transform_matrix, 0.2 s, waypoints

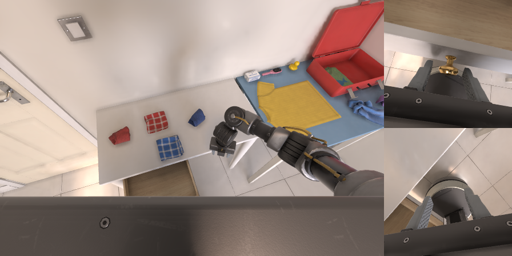R 426 -144 832, -2 -6 -100, -25 -97 7, 60. L 147 123 684, 58 17 -79, 29 -96 0, 56. Base. Head 0 60. Camera 117 0 1622, 50 0 -87, 0 -100 0
right matrix: 0.969 -0.248 -0.020 0.426 -0.248 -0.967 -0.062 -0.144 -0.004 0.065 -0.998 0.832; gripper: 0.060
left matrix: 0.758 0.290 0.585 0.147 0.231 -0.957 0.175 0.123 0.610 0.003 -0.792 0.684; gripper: 0.056
base: 0.000 0.000 0.000
head: 0.000 1.046

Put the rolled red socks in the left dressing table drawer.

right matrix: 0.969 -0.246 -0.015 0.426 -0.247 -0.968 -0.053 -0.145 -0.002 0.056 -0.998 0.832
left matrix: 0.758 0.290 0.585 0.147 0.232 -0.957 0.175 0.123 0.610 0.003 -0.792 0.683
base: 0.000 0.000 -0.001
